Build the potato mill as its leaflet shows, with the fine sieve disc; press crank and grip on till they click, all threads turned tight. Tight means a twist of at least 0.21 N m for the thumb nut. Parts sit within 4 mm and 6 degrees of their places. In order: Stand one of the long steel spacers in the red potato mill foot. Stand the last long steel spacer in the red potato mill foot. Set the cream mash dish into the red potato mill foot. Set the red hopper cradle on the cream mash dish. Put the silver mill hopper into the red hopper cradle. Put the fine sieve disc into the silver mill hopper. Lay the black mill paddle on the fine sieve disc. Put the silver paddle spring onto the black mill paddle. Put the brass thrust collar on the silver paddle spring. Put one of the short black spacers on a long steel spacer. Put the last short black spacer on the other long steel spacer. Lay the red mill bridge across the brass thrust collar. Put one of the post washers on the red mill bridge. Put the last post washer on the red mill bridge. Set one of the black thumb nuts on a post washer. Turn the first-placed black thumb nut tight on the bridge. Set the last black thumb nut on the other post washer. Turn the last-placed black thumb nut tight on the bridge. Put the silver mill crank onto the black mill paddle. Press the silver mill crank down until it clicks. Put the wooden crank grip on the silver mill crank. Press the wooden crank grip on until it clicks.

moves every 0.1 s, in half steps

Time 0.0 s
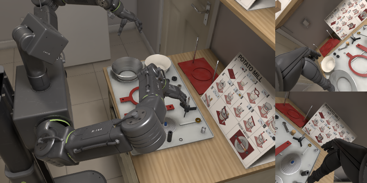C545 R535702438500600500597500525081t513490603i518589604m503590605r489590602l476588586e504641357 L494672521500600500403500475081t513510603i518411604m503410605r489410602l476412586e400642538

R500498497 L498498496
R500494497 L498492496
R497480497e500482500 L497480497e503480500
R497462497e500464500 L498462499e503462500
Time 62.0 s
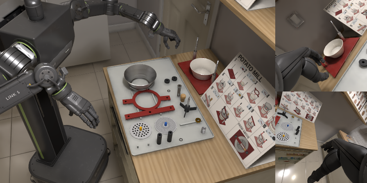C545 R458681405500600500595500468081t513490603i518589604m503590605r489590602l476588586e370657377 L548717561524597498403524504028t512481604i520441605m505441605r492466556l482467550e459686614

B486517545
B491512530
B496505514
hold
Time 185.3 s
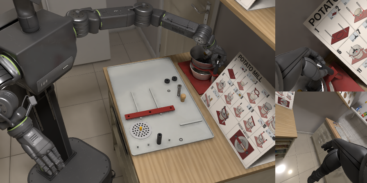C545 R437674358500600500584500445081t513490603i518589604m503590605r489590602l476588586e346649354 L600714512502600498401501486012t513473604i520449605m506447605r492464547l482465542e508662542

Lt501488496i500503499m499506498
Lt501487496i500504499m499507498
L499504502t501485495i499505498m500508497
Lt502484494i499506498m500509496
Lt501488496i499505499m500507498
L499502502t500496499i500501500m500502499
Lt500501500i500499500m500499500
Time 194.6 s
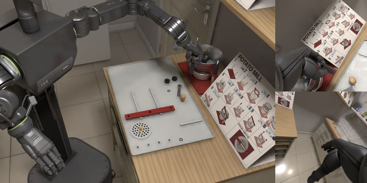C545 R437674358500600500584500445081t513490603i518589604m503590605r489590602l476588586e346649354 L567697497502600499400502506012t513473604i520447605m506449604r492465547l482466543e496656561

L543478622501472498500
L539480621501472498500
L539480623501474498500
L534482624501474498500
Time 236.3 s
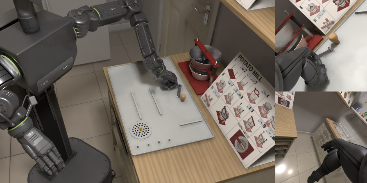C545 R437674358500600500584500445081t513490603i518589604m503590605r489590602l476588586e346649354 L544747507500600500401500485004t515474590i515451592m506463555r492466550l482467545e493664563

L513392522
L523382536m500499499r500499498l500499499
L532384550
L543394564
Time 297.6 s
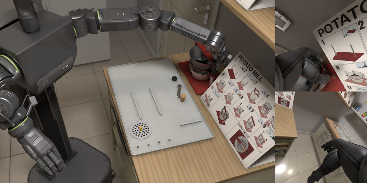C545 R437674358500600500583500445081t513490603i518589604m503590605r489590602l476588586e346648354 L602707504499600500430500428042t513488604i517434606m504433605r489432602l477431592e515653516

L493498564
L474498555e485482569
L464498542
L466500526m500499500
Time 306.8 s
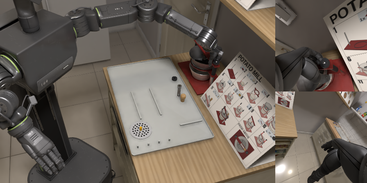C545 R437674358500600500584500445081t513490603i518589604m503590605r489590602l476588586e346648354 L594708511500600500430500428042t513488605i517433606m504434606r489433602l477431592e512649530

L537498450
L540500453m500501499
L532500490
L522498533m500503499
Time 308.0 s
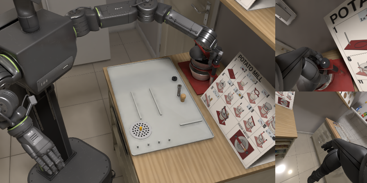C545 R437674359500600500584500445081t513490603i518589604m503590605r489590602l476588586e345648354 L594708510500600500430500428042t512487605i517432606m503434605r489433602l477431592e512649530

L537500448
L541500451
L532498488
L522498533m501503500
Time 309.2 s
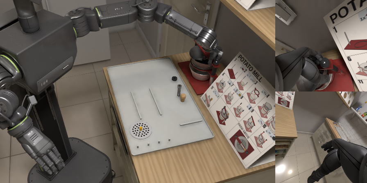C545 R437674359500600500584500445081t513490603i518589604m503590605r489590602l476588586e346648354 L594708510500600500430500428042t512487604i517432606m503433605r489433602l477431592e512649530

L537500448t501501500
L541500451
L532500488m502505500
L522498533m501504500
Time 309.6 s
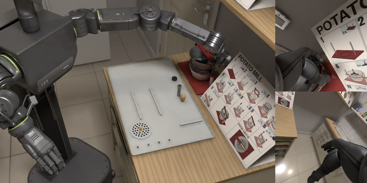C545 R437674358500600500584500445081t513490603i518589604m503590605r489590602l476588586e346648354 L601708503499600500430500428043t513488604i517434606m503433605r489431602l477431592e515653516

L502496561m500501500
L482498564
L468498549e487480569
L464498534
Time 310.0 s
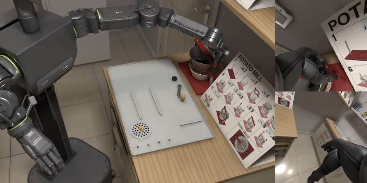C545 R437674358500600500583500445081t513490603i518589604m503590605r489590602l476588586e345648354 L601708512500600500430500429043t515490604i517434606m503434605r489433602l477431592e513652525

L471500521t495497500
Lt496496500
Lt499498500
hold
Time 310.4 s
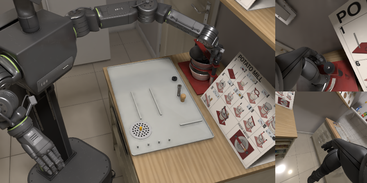C545 R437674358500600500584500445081t513490603i518589604m503590605r489590602l476588586e346648354 L597708516500600500430500428042t512488604i517434606m503434605r489433602l477431592e512650531

Lt501500500
L499498498t501497500i500503500m500503500r500503500l500502500
L502496484t500495500i500505500m500505500r500505500l500504500
L505494468t500495500i500506500m500505500r500505500
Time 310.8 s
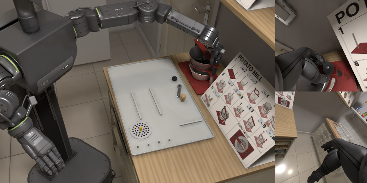C545 R437674358500600500584500445081t513490603i518589604m503590605r489590602l476588586e346648354 L597708515500600500430500428037t512486604i517436606m503436605r489436602l477433592e512650530

L504494470t500501500i500506500m500505500r500505500l500504500
Li500506500m500505500r500505500l500504500
Li500506500m500505500r500505500l500504500
Li500506500m500505500r500505500l500504500
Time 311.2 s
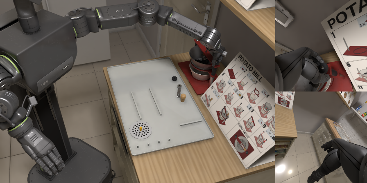C545 R437674358500600500584500445081t513490603i518589604m503590605r489590602l476588586e346648354 L598708511500600500430500428031t512486604i517443606m503441605r489441602l477438592e513650527

Li500502499m500505500r500505500l500505500
Li500501499m500505500r500505500l500505500
Lm500505500r500505500l500505500
Lt501496500i500503500m500501500r500505500l500507500
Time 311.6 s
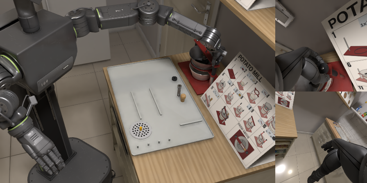C545 R437674358500600500584500445081t513490603i518589604m503590605r489590602l476588586e345648354 L598708511500600500430500428029t512487604i518444605m503446606r489448602l477444592e513650527

Lt501486498i500508498m500503498
Lt502476494i499513496m501506497
Lt503472491i499516494m501508496
Li499516494
Lt503473491i499519494m500510496r500502500l500503500
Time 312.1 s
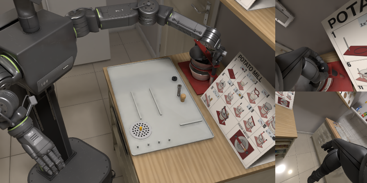C545 R437674358500600500584500445081t513490603i518589604m503590605r489590602l476588586e345648354 L598708511500600500430500428021t512479604i517445605m503447605r489451602l477449592e513650527

L498498499500502500500
L498498499500516500500
L498498499500530500500t504474490i500519493
L498498501500540500500
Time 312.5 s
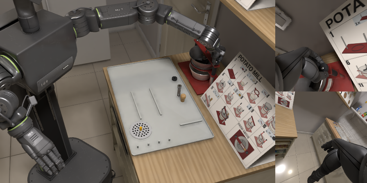C545 R437674358500600500584500445081t513490603i518589604m503590605r489590602l476588586e346648354 L598708511500600500422500437020t513479604i516445606m502448605r489453602l476452592e512650529

L498498499498544499500
L498498499498544499500
L499498498500546500500
L499498498500546500500t497474490i501520492m501507497
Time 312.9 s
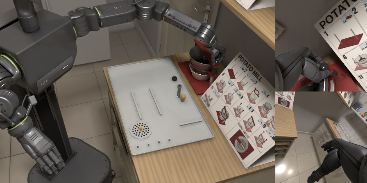C545 R437674359500600500584500445081t513490603i518589604m503590605r489590602l476588586e346648354 L598708511500600500408500461019t518479604i516445606m502449605r489453602l476452592e510650536

L499498496500544500500e489498524
L499498496498534499500t494475490
L499498496498524499500
L499498496500518500500
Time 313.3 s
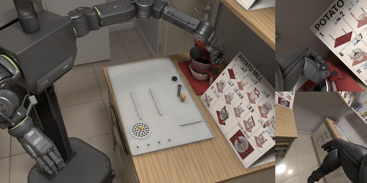C545 R437674359500600500584500445081t513490603i518589604m503590605r489590602l476588586e346648354 L598708511500600500402500479020t517480604i519445606m502449605r489453602l476452592e509650540

L499498496500518500500
L499498496500516500500
L497498495498516499500t494473490i498519493m501506498
L497498495500516500500
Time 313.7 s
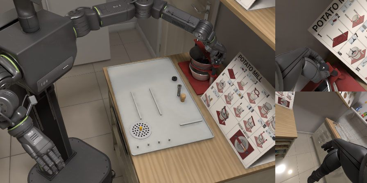C545 R437674359500600500584500445081t513490603i518589604m503590605r489590602l476588586e346648354 L598708511500600500401500489020t517480604i518445606m502449605r489453602l476452592e508651542

L497498495500516500500
L498498499500498500500t493474490
hold
hold
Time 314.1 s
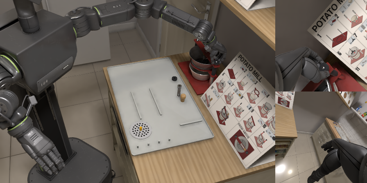C545 R437674358500600500583500445081t513490603i518589604m503590605r489590602l476588586e346648354 L598708511500600500401500489020t516480604i517445606m502449605r489453602l476452592e508651542

Lt492474490i500520492
hold
Lt496479494i500516495m501505498
Lt497492498i501506498m501502499
Lt501500500i500499500m500499500
Lt500501500i500499500r500498500l500498500
Lt500501500i500498500m500498500r500497500l500497500
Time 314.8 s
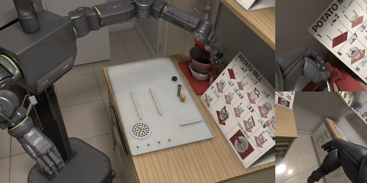C545 R437674358500600500584500445081t513490603i518589604m503590605r489590602l476588586e346648354 L598708511500600500401500489024t517482604i516443606m502448606r489452602l476451592e508651542

Lt499502500i500498500m500497500r500496500l500496500
Lt499504500i500495500m500493500r500494500l500494500
Lt497509500i500491500m500485500r500488500l500487500
Lt497507500m501486499r500484500l499485500
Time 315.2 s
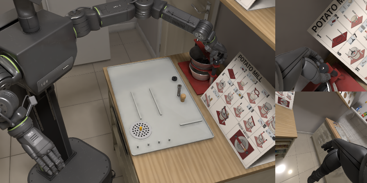C545 R437674358500600500583500445081t513490603i518589604m503590605r489590602l476588586e346648354 L598708511500600500401500489038t515488604i517437606m502437606r489443602l476441592e508651542

Lt498502500i501495499m501492499l500488500
Lt499499500m501499500l501493499
hold
L498498499500504500500t499499500
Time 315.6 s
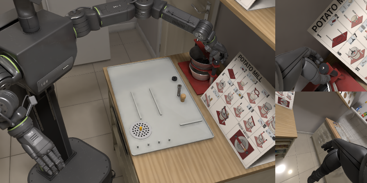C545 R437674358500600500584500445081t513490603i518589604m503590605r489590602l476588586e346648354 L598708511500600500401500489042t513488604i517434605m503433605r489433602l477432591e508651542

L496498499500528500500l500499500
L496498501500558500500
L498498501500580500500
L499498504499590498500
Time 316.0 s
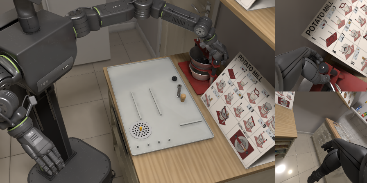C545 R437674358500600500584500445081t513490603i518589604m503590605r489590602l476588586e346648354 L598708511499600500403499525042t513488604i518434605m503433605r489433602l477431591e507653544

L499498502499592498500
L499498502499588498500
L498498499499562498500
L497498497499532498500
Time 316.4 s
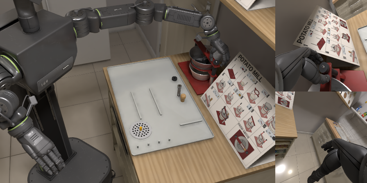C545 R437674358500600500584500445081t513490603i518589604m503590605r489590602l476588586e346648354 L599708511500600499425500566042t513488604i518434605m503433605r489433602l477431591e509657540

hold
hold
hold
hold
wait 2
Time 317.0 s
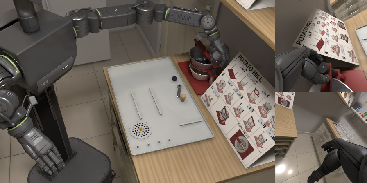C545 R437674358500600500584500445081t513490603i518589604m503590605r489590602l476588586e346648354 L598708511500600500426501568042t513488604i518434605m503433605r489433602l477431591e509658539

L498498501
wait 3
L497500497t500495500i500505500m500505500r500505500l500506500
L495500495
Lt500495500m500505500r500505500l500506500
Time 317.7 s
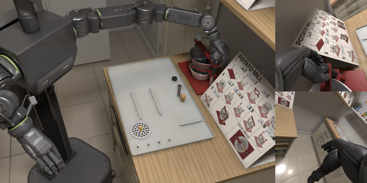C545 R437674358500600500584500445081t513490603i518589604m503590605r489590602l476588586e346648354 L598708510500600500426501568034t513484604i518438605m503438605r489437602l477436591e509658539

Lt500496500i500504500m500505500r500505500l500506500
Lt500496500i500504500m500505500r500505500l500506500
Li500504500m500505500r500505500l500505500
Lt500501500i500504500m500505500r500505500l500505500
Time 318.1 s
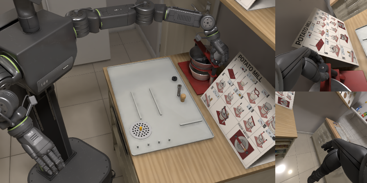C545 R437674358500600500584500445081t513490603i518589604m503590605r489590602l476588586e346648354 L598708510500600500426501568027t513482605i517442605m503443605r489443602l477443592e509658539

Li500504500m500505500r500506500l500505500
Li500504500m500506500r500506500l500505500
Lt500494499i500501500m500502499l500503500
Lt501483496i500506498m500504498
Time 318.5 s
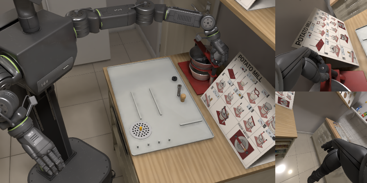C545 R437674358500600500583500445081t513490603i518589604m503590605r489590602l476588586e346648354 L598708510500600500426501568025t513483604i518444605m503446606r489449602l476448592e509658539

Lt502472491i500511496m500506496
Lt503471490i499514495m501508496
Lt502475492i499513496m501509497
Lt502474491i499514495m501510496r500501500l500501500
L500496500502498501500t502473490i499515495m500511496
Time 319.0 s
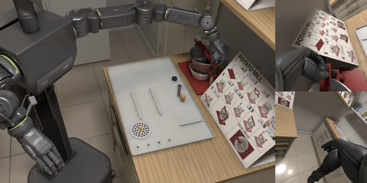C545 R437674358500600500584500445081t513490603i518589604m503590605r489590602l476588586e346648354 L598708510500600500426501568022t513480604i518445605m503446605r490450602l476448592e509658539

L499496502502486501500t502472490
L499496502500470500500
L499498502500460500500e491482525
L498498501498456499500
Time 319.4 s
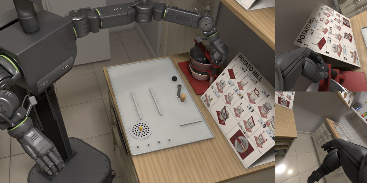C545 R437674358500600500584500445081t513490603i518589604m503590605r489590602l476588586e346648354 L598708510500600500417500556021t511480604i517445605m503447605r490450602l476449592e508656542

L498498501500456500500
L499496502500454500500t506475492i500513496m501508497
L499496502500454500500t507479494i500511497m501507497
L499496502499454498500t509476492i499512496m501508497
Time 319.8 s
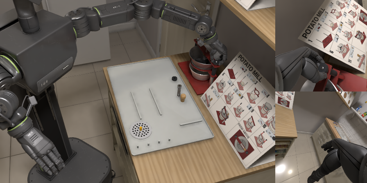C545 R437674358500600500583500445081t513490603i518589604m503590605r489590602l476588586e346648354 L598708510500600500406500534020t508479604i518446605m503447605r490450602l476449592e507653544

L500498500499456498500t510474490i498513495
L498496499500456500500t511472490i498514495m501509497
L498496499500454500500
L498496499500454500500t513473490m500509496e512486478
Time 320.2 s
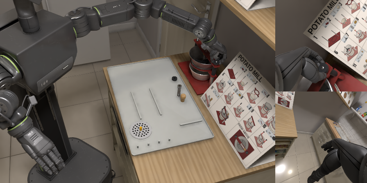C545 R437674358500600500584500445081t513490603i518589604m503590605r489590602l476588586e346648354 L598708511500600500400500504019t507479604i518446605m504447605r490450602l476449592e507652544

L498498499500454500500
L498498499500454500500
L498498499500454500500t512472489m501507497
L498498499500454500500
